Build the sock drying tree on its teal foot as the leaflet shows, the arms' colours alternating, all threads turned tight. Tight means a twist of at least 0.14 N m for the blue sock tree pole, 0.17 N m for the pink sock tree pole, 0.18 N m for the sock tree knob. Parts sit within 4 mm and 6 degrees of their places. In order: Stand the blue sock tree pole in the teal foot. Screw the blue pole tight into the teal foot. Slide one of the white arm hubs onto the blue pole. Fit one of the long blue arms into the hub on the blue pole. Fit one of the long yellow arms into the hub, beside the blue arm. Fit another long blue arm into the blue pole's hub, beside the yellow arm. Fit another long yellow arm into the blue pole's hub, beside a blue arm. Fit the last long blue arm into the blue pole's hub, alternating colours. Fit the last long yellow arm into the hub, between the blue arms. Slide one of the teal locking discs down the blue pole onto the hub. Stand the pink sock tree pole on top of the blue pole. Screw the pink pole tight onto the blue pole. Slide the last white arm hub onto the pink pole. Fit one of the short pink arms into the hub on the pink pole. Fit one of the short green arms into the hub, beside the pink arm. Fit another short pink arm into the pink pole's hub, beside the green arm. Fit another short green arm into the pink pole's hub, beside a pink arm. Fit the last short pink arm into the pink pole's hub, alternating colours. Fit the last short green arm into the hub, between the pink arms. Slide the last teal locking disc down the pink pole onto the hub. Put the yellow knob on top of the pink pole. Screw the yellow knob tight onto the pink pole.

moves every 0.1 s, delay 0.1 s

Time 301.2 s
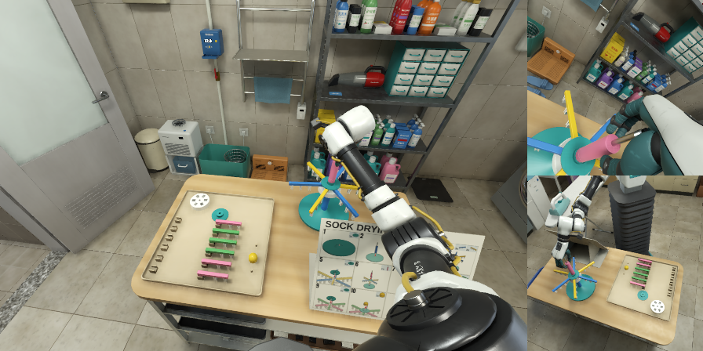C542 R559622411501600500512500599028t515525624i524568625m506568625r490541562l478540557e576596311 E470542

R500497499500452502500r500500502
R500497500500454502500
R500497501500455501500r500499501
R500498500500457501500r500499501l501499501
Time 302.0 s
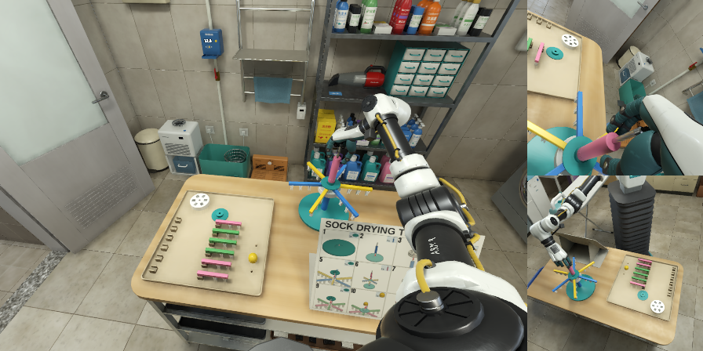C542 R559622411500600500413500550028t515525624i524568625m506568625r490540566l479539560e568584324 E470542

hold
R501497497
hold
hold
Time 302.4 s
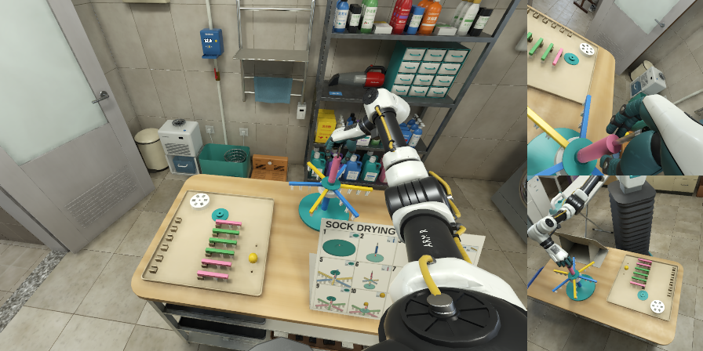C542 R559622410500600500411500545028t515525624i524568625m506568625r490540566l479539560e567584325 E470542

Rt500505500i500495500m500496500
R499498499500501500500
R499498499500502500500t500505500i500495500m500496500
R499498498500504500500t501504499i499498499m500499500l500500499
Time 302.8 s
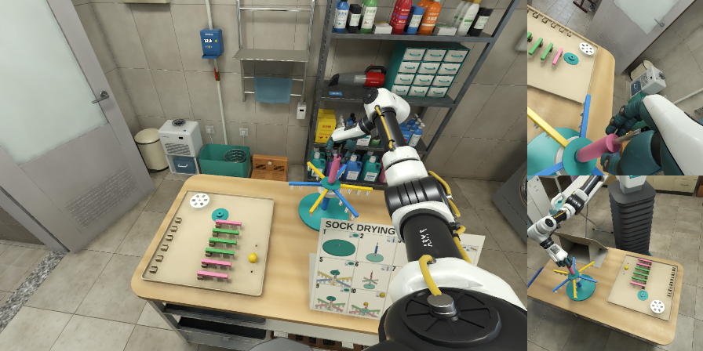C542 R559621411500600500411500545022t515528625i524565626m506565625r490540566l479539560e567583325 E470542

R500498498500511499500t501511496i499495498m500497498r500500498l500500498
R500498498500519499500t502516495i498493498m500495498r500500497l501500497
R500498498501530500500t502514496r500500497
R499498498501538500500t502514496i498491498r500500497l501501497
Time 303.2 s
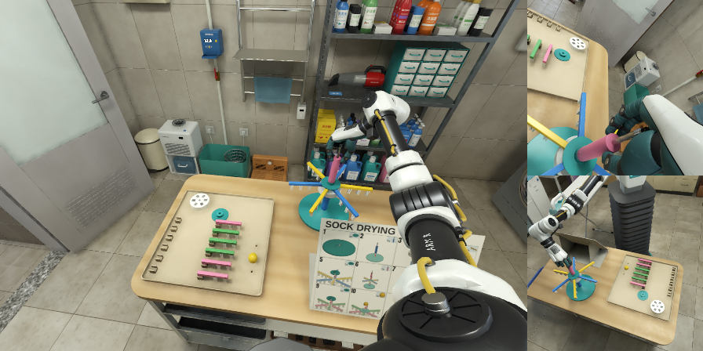C542 R559622411501600499420501561018t514530624i524564625m506563624r490540563l479539558e574587318 E470542

R499498498501543500500t502511497i499493498m500498499r500500497
R498498499500544500500r500500497l500500498
R498498499500544501500m500497499r500501497l500500498
R498498499500547500500t502512497l500500498
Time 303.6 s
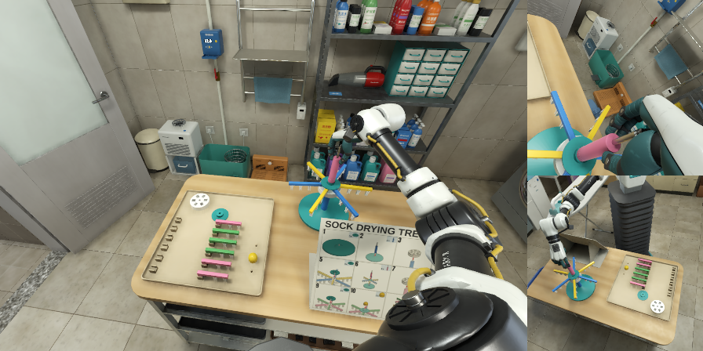C542 R559622411500600500464501593018t514530624i524564625m506563624r490540560l479539555e581591311 E470542

R499498499500554500500t502513496r500501497l500501498
R499498500500560500500l500501498
R499498500500563500500t503514496i499492497m499495498r500501498
R499498500500563499500i499492498l500501499
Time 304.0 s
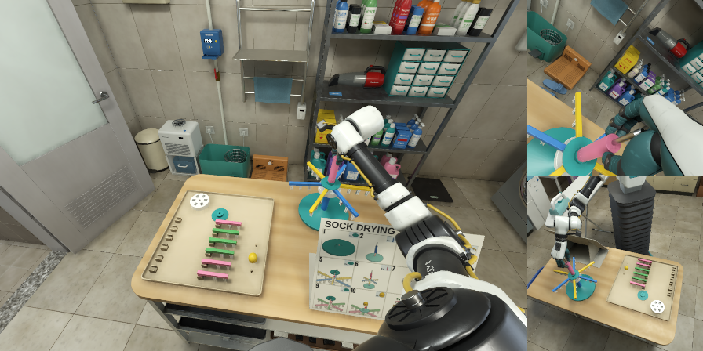C542 R559622411499600500525500597018t514530624i524563625m507562624r490541557l479540552e571600312 E470542

R499498500499563499500
R498498500499559499500i498494498m500498499r499501499
R498498500499554499500l500501500
R499498499499549499500t505514497i499495499m500498500
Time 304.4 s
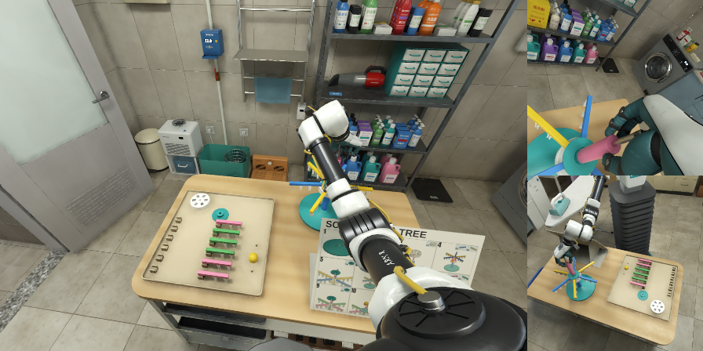C542 R560622411499600501588501548017t513529624i524562625m506561624r490542556l478541551e545602323 E470542

R499497499499535499500
R499497499499518499500t507514496m500497499
Rt507513497i499495498m500498499
Rt507510497i499496498
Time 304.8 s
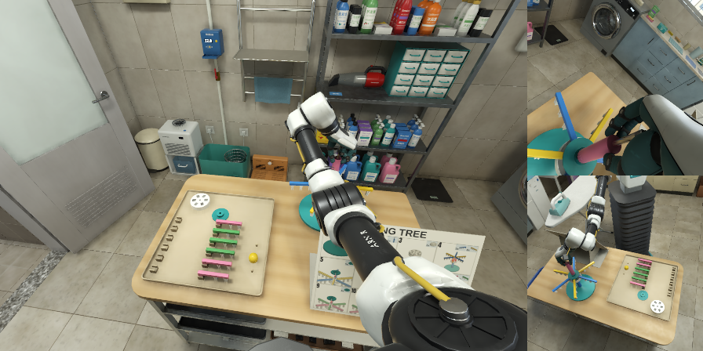C542 R560622411500600500600500502017t512530624i524562626m506562625r490543556l478542551e533592331 E470542

Rt507509498m500499500
R499498499500499500500t504506499i500498500
R499498499500496501500t500502500i500499500m500499500
R499498499499489501500t499499500i500501500m500501500
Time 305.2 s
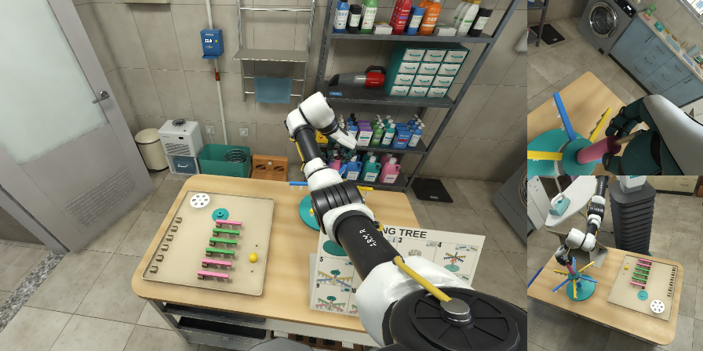C542 R559622411501600501600499501019t513529624i524563625m506562625r490543556l478542551e532592331 E470542

R499498499499474501500t499497500i500503500m500504500
R500499498499460500500t500497500i500504500m500504500
R500499497500451500500
R500498497500447500500
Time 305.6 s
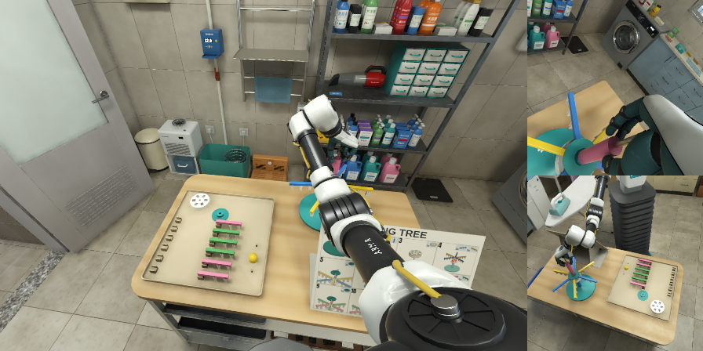C542 R559622411500600500595500531025t512526625i524565625m505566625r490543556l478542551e539599326 E470542

R499497498500444501500
R499498498500443501500i500501500r500500501
R499498498500443501500t501500500r500499502l500499501
R498498498500444501500t502500500m501501500r500498506l501498505
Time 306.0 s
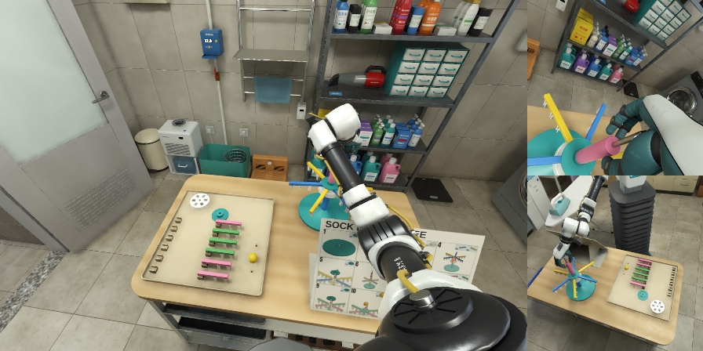C542 R559622411501600500551500586027t512525625i524567625m505567625r490543556l478542551e561604315 E470542

R498497499500446501500t502501500r500499505l500499503
R499498499500449501500l501499505
R500498499500452501500t501501500r500500502l501499504
R500498499500454501500t501500500r500500502
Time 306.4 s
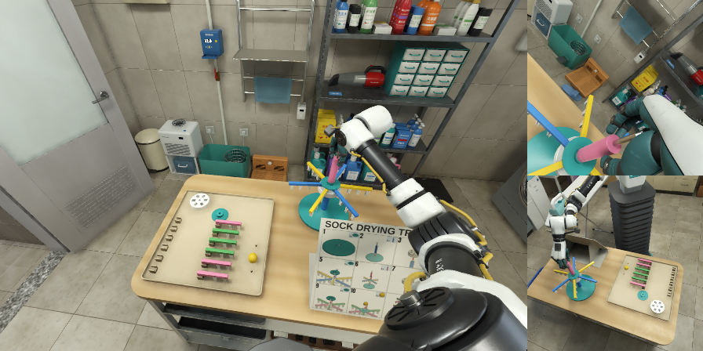C542 R559622411501600500474500597027t514525625i524568625m506568625r490541562l478540557e581591311 E470542

R500497500499455501500r500500502
R500498500499457501500r500500502l500500501
R499498500500459501500r500500502
R498498499500465501500
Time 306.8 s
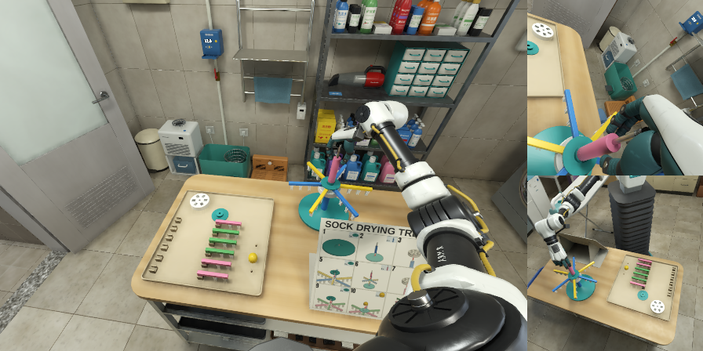C542 R559622411501600499430501571027t515525625i524568625m506568625r490541564l479539559e576588317 E470542

R497497498500479501500r500499501
hold
hold
hold
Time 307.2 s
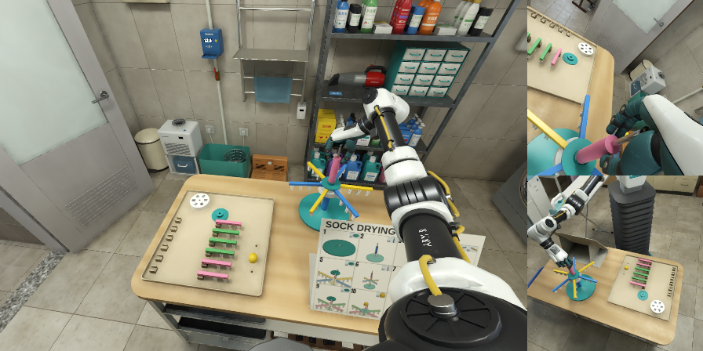C542 R559622411500600500411500545027t515525625i524568625m506568625r490540566l478539559e567583325 E470542

R500498497
hold
Rt500506500i500495500m500495500
hold
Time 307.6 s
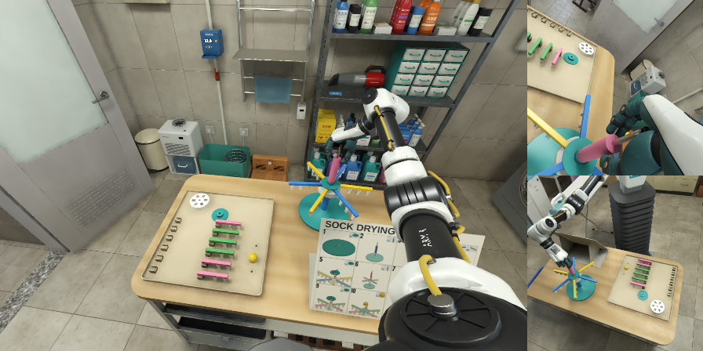C542 R559622411500600500411500546027t515526625i524567625m506567625r490540566l478539559e567584325 E470542

Ri500496500m500496500
R499498498500501500500t501504498i499499499m500500499
R500498498500505500500t501509497i499497499m500498499r500501498l501500498
R500498498501513500500t501512496i499496498m500497498r500500497
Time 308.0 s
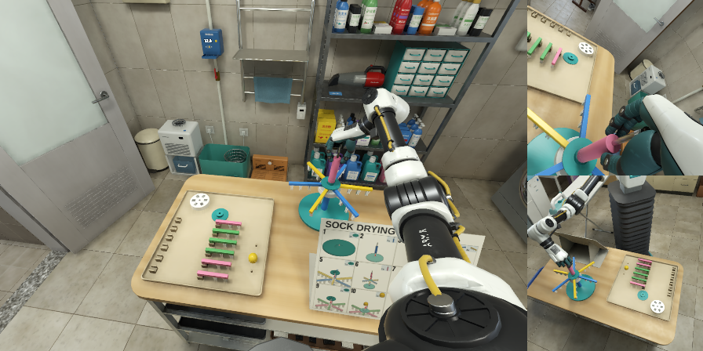C542 R559622411500600499411500546020t515529625i524564625m506564625r490540566l478539559e567584325 E470542

R500498498501523499500t501515496i499494498m499495498r500500497l501500497
R499498498500533499500t502517494i499492497m499494497r500500497
R499497498500540500500t503518494i499491497m500494497r500500497l501500498
R499497499501543501500t503519494i498490497m500493497r500500497l500500498
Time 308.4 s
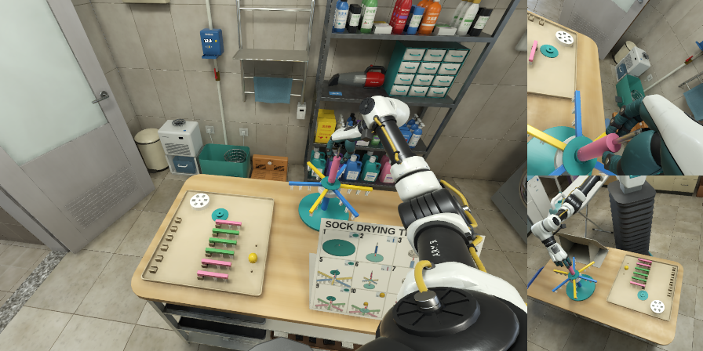C542 R559622411501600499427501568017t514531624i524564625m506563624r490540562l479539556e575587318 E470542

R498497499501544501500l500500498
R498497499501545500500t503518495m500493498r500501497l500501498
R498498499500549500500t503517495m500494498l500501498
R499498500500556500500r500501498l500501498
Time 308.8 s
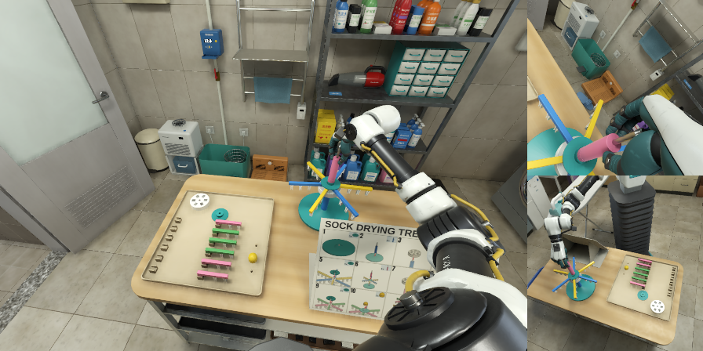C542 R559622411500600500483500599017t514531624i523564625m506562624r490541558l479540553e579594310 E470542

R499498500500561500500t504516495i499492498r500501498
R499498500500563499500t504516495m500495498l500501499
R499498500499563499500t503515495i499493498r500501499l500501499
R499498500499563499500t503515496m500496499r500502499
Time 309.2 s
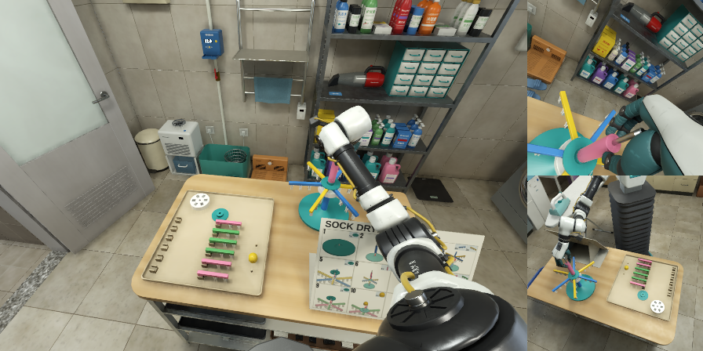C542 R559622411499600501558500581017t514530624i524563625m506562624r490542556l478541551e555604318 E470542

R498498500499558499500t504515496i499495499m500497499
R498498500499553499500t505514496
R499498499499546499500i499496499
R499497499499529499500t506513497m499497499
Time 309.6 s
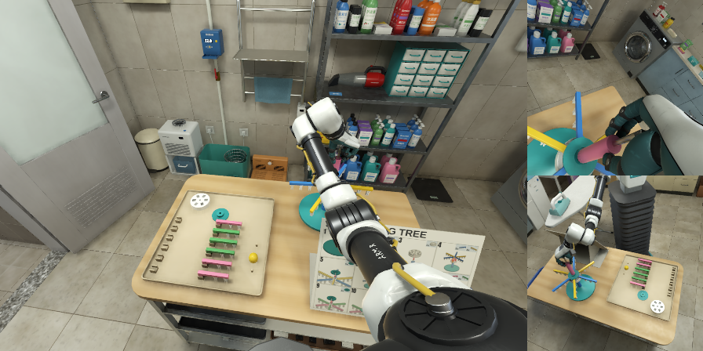C542 R560622411499600501596501527018t512529624i524562625m506562624r490543556l478542551e539599327 E470542

R499497499499513499500i499497499m499498499
Rt506512497
hold
hold
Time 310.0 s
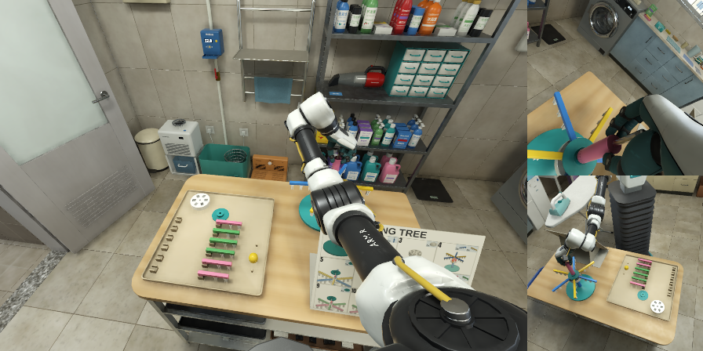C542 R559622411501600500600499502018t513530624i523563625m505562624r490543556l478542551e533592331 E470542

R499498498500497501500t503506499i500498500m500499500
R499498499500492501500t499500500i501500500m500500501
R499498499500478501500t500498500i500502500m500502500
R499498499499463500500t500497500i500504500m500504500
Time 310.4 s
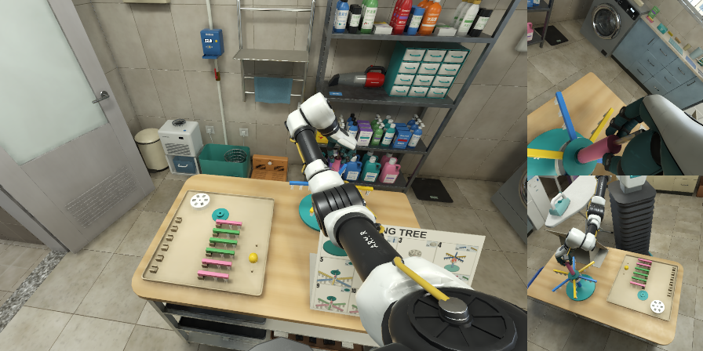C542 R559622411500600501600500506019t512529624i524563625m505563625r490543556l478542551e534593330 E470542

R499499497499452500500m500503499
R500498497499447500500
R500498497500445500500
R499497498500444501500
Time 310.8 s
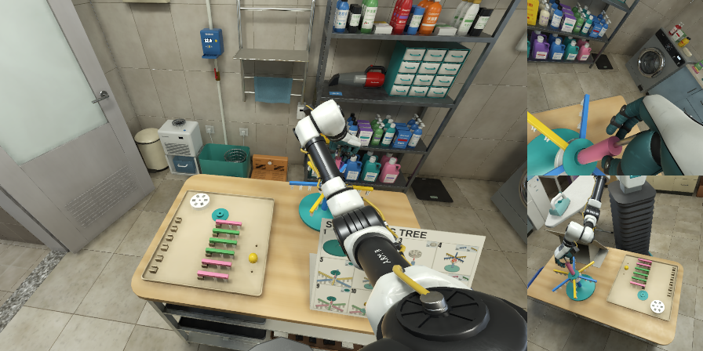C542 R559622411500600500581500558026t512526624i524567625m505566624r490543556l478542551e547603321 E470542

R498498498500443501500
R498498498499443501500
R499499498499445501500t501500500r500498504l500499503
R499498499500449501500t502500500m501501501
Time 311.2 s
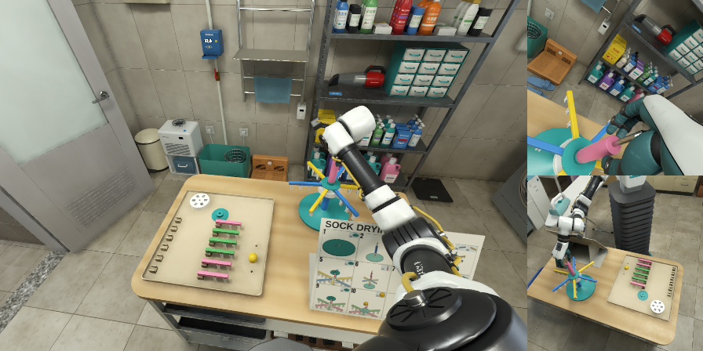C542 R559622411501600500520500598027t512525624i524567626m505566624r490543556l478542551e571600312 E470542

R499498499500451501500r500498507l501498506
R500498499500453501500l500499503
R500498500500454502500t501500500i500501500l500500503
R500497500500457502500r500500502l500500502
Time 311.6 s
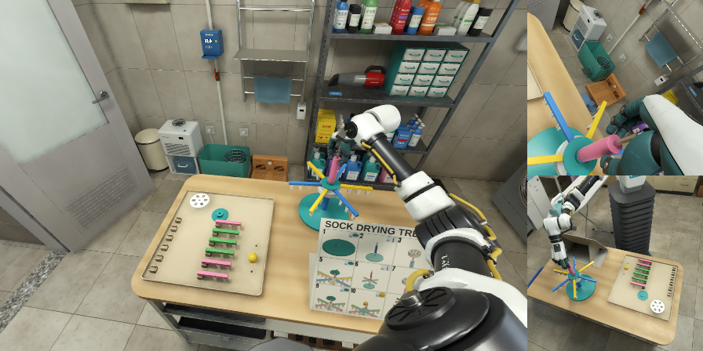C542 R559622411501600500456501590027t514525624i524567626m506568625r490541563l478540556e580590312 E470542

R499498499500459501500r500500502
R498498498500463500500l501499502
R497498498500475500500r500500501
R498497498500489500500
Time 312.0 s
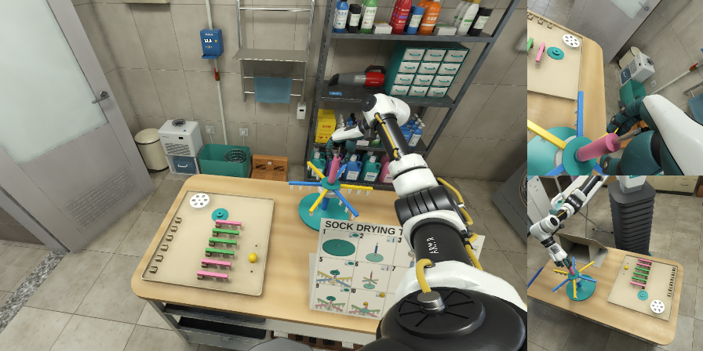C542 R559622411500600500416500553027t515525624i524568626m506568625r490540565l478539559e570585322 E470542

R500498497
hold
R500498497t500502500i500498500m500499500
Rt500505500i500495500m500495500
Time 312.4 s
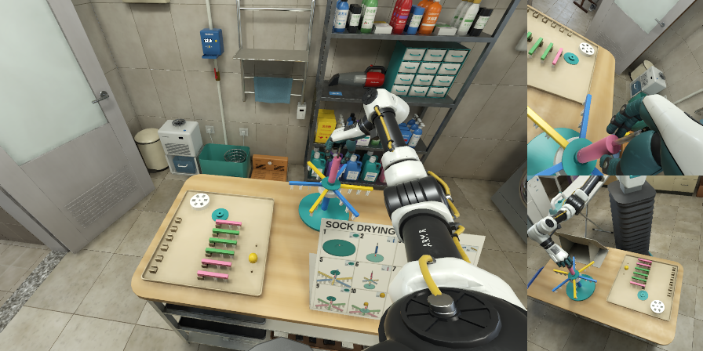C542 R559622411500600500411500545027t515525624i524568626m506568625r490540566l479539559e567584325 E470542

R500498498t500505500i500495500
R500498497500501500500t500504499i500498499m500498499
R500498497500503500500t501510497i499496498m500497498r500500498l500500498
R500498498500508500500t502516495i499493498m500494497r500500497
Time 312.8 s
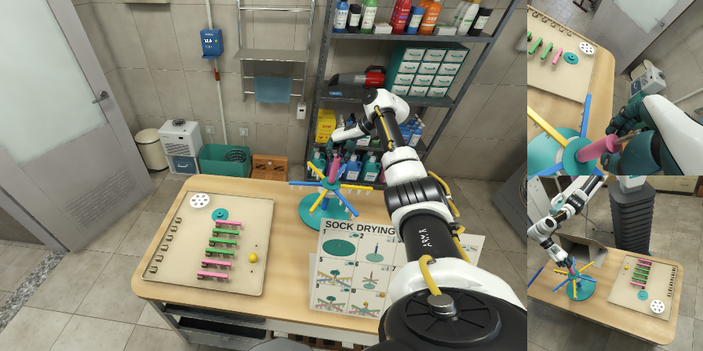C542 R559622411500600500411500545021t515529625i524565626m506564625r490540566l479539559e567584325 E470542

R500497498500515500500t502517494i499491497m500493497l501500497
R500497498500526500500t502519494i499490497m499492497r500500497
R500497498501536499500t502518494l501501497
R499497498501542499500t503518494i498490497r499500497
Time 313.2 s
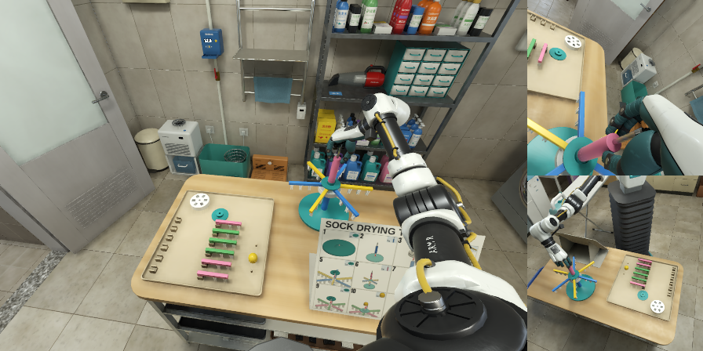C542 R559622410500600499421501562017t514531624i524564625m506563624r491540562l479539556e573586319 E470542

R499497498501544500500r499500497l500500498
R499497499501544501500t503517495l500500498
R498497499500545501500t503516495m500494498r500501497l500500498
R498498499500551500500i498491498l500501498
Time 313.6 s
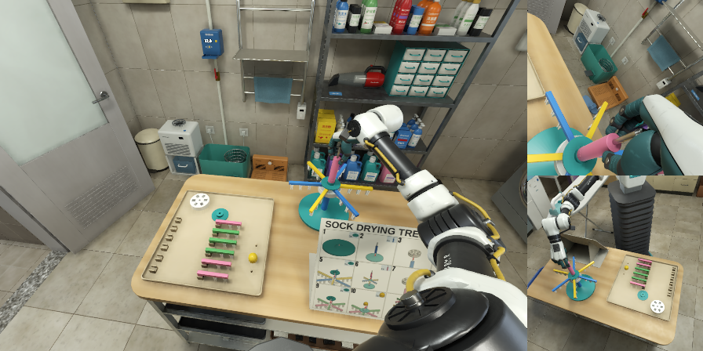C542 R559622410500600500466500594017t514531624i524564625m506562624r490540559l479540553e581590310 E470542

R499497499500557500500t503516495
R499497499500561500500t503515495m500495498r500501499l500501499
R499498500500563499500t502514496i499492498l500501499
R499498500499564499500t502514496i499493498m500497499r500502499
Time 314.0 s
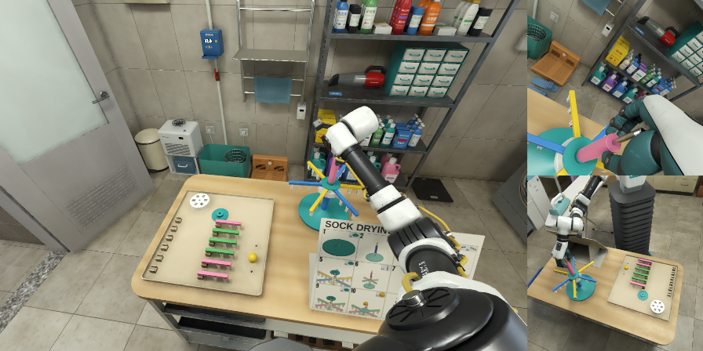C542 R559622411499600500546500589017t515530624i523563625m506562624r490542557l478541551e561604315 E470542

R499497499499562499500t502514496i499494498
R499497499499557499500t503513496i499496498m500498499
R499497499499552499500
R499497498499541499500t504513497i499496499
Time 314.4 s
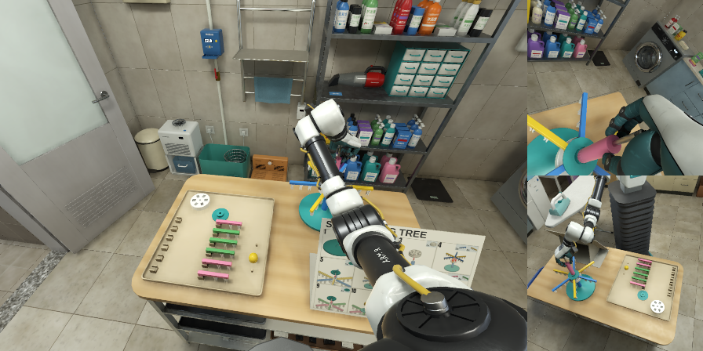C542 R560622411499600501592501538018t513529624i524562625m506562624r490543556l478541551e542601324 E470542

R499497498499524499500t505515496
Rt506516496i499495499m500496499
R500497498t506515496i499494498
Rt506514496
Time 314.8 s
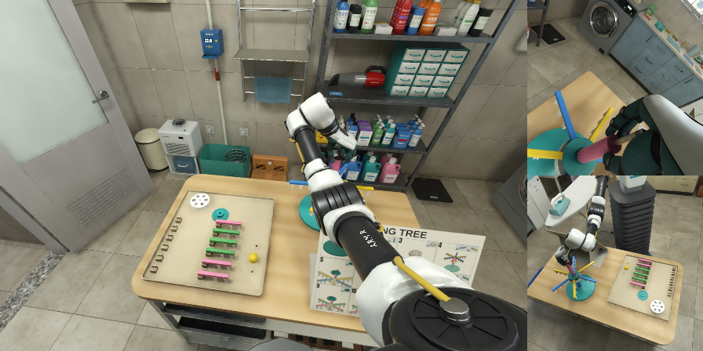C542 R559622410501600500600499501018t513530624i523563625m506562625r490543556l478541551e533592331 E470542

Rt504511497i499495499m500497499
R500497499500497501500t501504499i500498500m500499500
R500497499500492501500t499499500i500501500m500501500
R500498499500479501500t500498500i500503500m500503500
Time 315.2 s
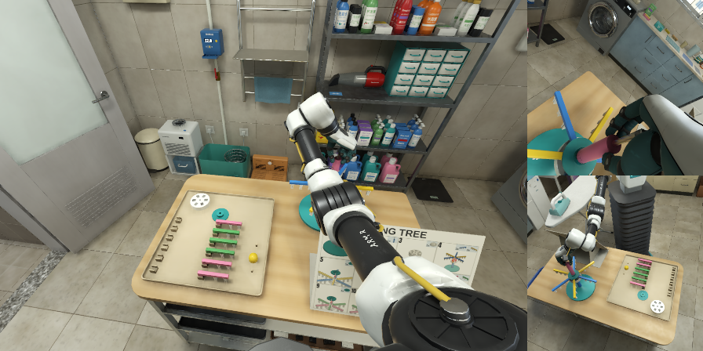C542 R559622410500600501600500503019t513528624i523563625m505562625r490543556l478541551e534593330 E470542

R499498498499464500500t500498500i500504500m500504500
R499499497499452500500
R499498497499446500500
R499498497500444501500
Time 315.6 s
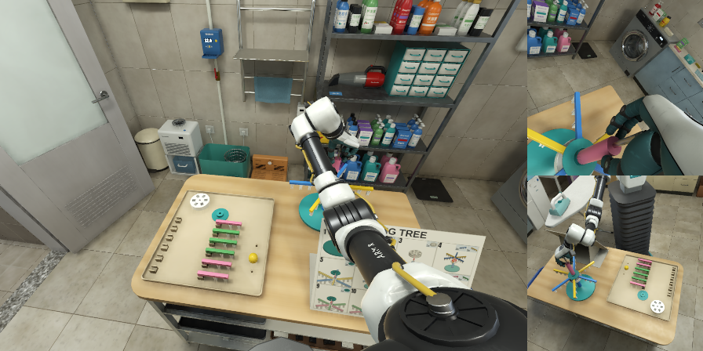C542 R560622410500600500587500549026t513526624i523567625m506566625r490543556l478541551e547603321 E470542

R499498498500444501500
R499499498500443501500
R498499498499444501500t501500500m500501500r500498504l500499503
R498498498499445501500i500501500r500499504
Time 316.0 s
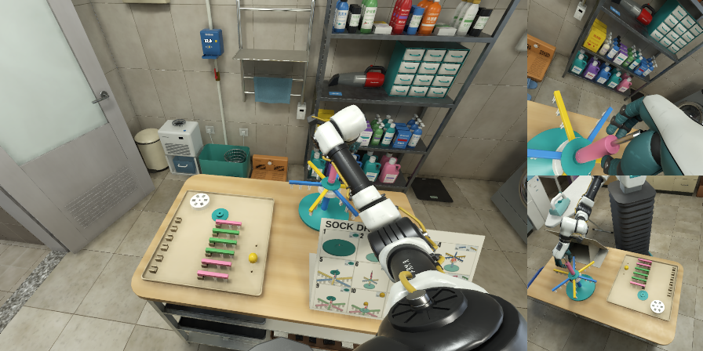C542 R559622411501600500540500592026t513526624i523567625m506566625r490543556l478541551e565602314 E470542

R498498499500448501500t502500500m501501500r500498507l501498506
R499498499500450501500m501501500l500499504
R499498499500453501500r500499505l500500502
R500497500500455502500r500500502l500500502
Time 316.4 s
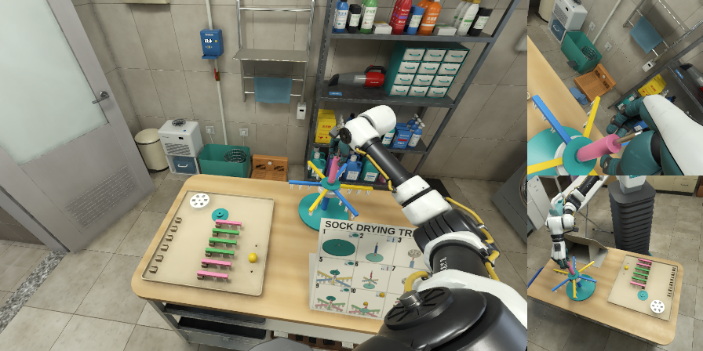C542 R559622410501600499471501596027t515526624i523568625m506567625r490540563l478539557e581591311 E470542

R500498500500457502500r500500502l501499502
R499498499500458501500l501500502
R498498498500462500500
R497498498500474500500l500500501
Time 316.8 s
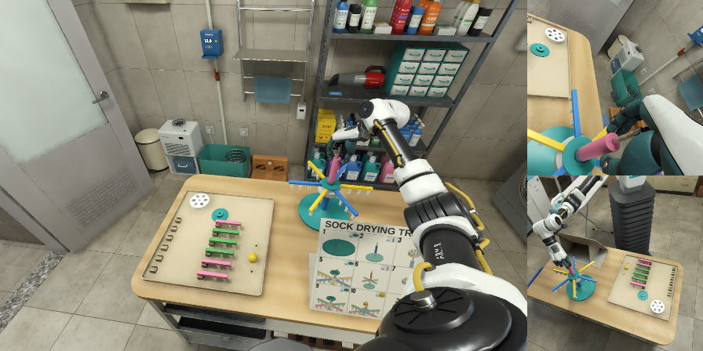C542 R559622411500600500423500564027t515526624i523568625m506568625r490540566l479539559e574587319 E470542

hold
R499498497
R501498497500500500500
R500498497
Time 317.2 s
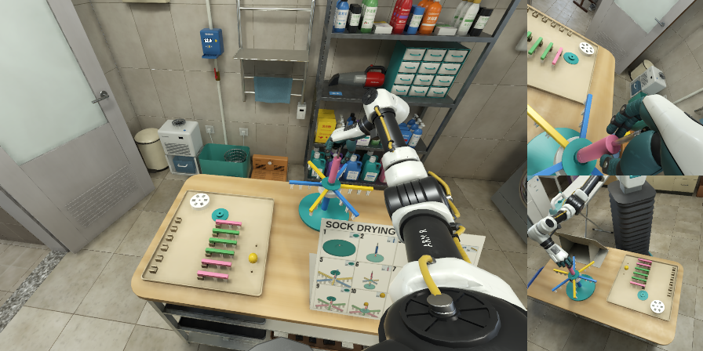C542 R559622411500600500411500545027t515526624i523568625m506568625r490540566l479539560e567584324 E470542

hold
Rt500505500i500495500m500495500
hold
R499498498500502500500t500505500i500495500m500495500
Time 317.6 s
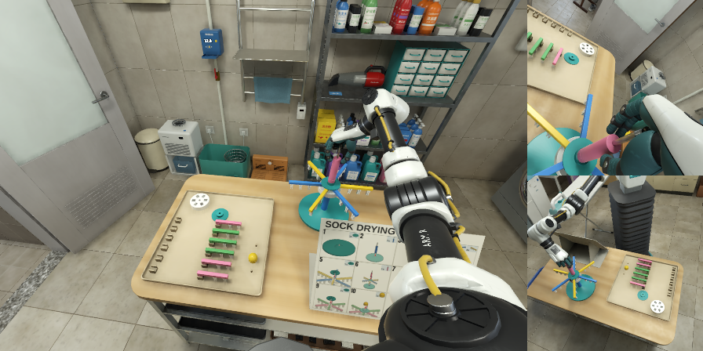C542 R559622411500600500411500545022t515528624i524565625m507565625r490540566l479539560e567584325 E470542

Rt500505498i500498499m500499499r500500499
R500498498500507500500t501513496i499495498m499496498r500500497l500500498
R500498499500515500500t502517494i499494497m499494497l501500497
R500497499501525499500i499493498r500500497
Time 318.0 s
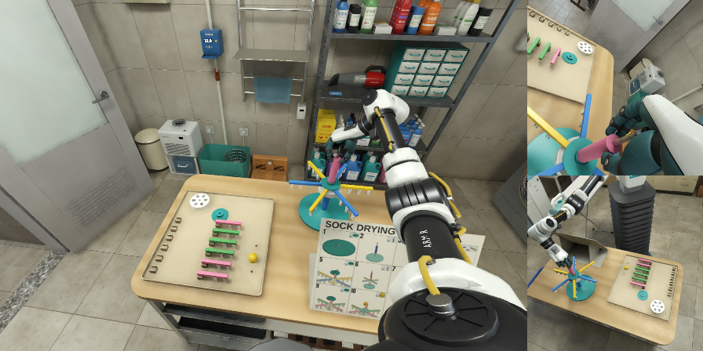C542 R559622411500600499412500548019t515530624i524564625m506563625r490540565l479539559e568584324 E470542

R500497498501535499500t502517495i499492498r500500497l501501497
R499497498501541500500t502518494i498491497m500494497r500500497
R499497499501544501500t502519494i498489497m500492497r500500497l500500498
R498497499500544501500t503518494r500500497l500500498
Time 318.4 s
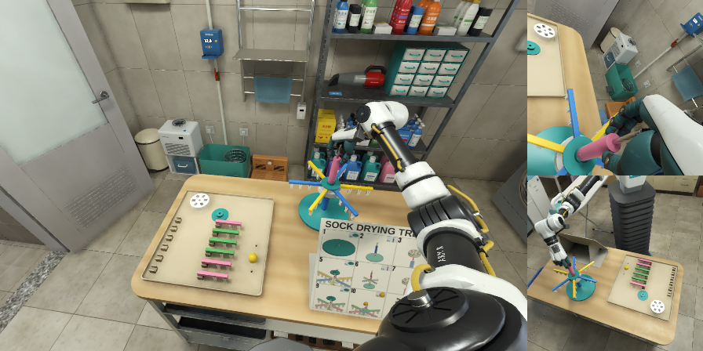C542 R559622411501600500440501580017t515531624i524564625m506563624r491540561l479540555e579588314 E470542

R498497499500545500500t503517495m500493498l500500498
R498498500500550500500i498491497m500494498r499501498l500501498
R499498500500556500500t503516496
R499498499500561500500t503515496i499493498m500496498r500501499l500501499
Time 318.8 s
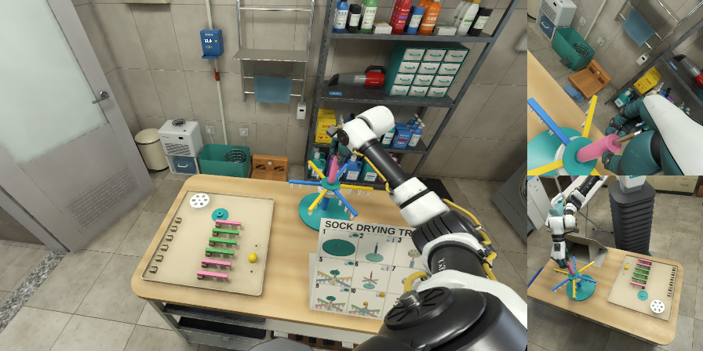C542 R559622411500600500496500600017t514530624i524563625m506562624r490540558l479540553e578595310 E470542

R499498499500563499500t503514496i499494498r500501499l500501499
R499498500499563499500t503513496
R499498500499563499500i499495499m500497499r500501499l500501499
R499498499499557499500t504513497r500501499
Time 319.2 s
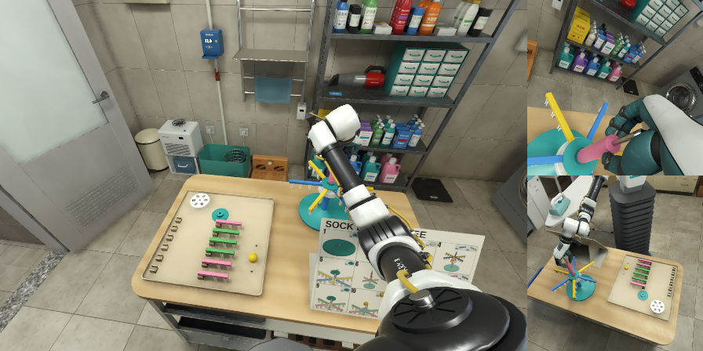C542 R559622411499600501570500572018t514529624i524562625m506562624r490542557l478541551e554604318 E470542

R499498499499551499500m500498499r500501499
R499498498499542499500t506513497i499497499
R499497498499527499500t508512497m500498499
Rt509511497i499498499
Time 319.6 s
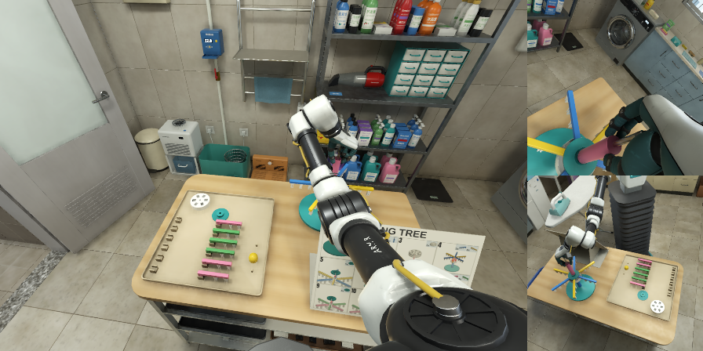C542 R560622411500600501599500511018t510529624i524561625m506563625r490543556l478542551e535595329 E470542

hold
Ri499497499m500496499
R499498498t505512497
R499498498499498501500t502505499i500498499m500498499
R499498498499495501500t499500500i500501500m500501500
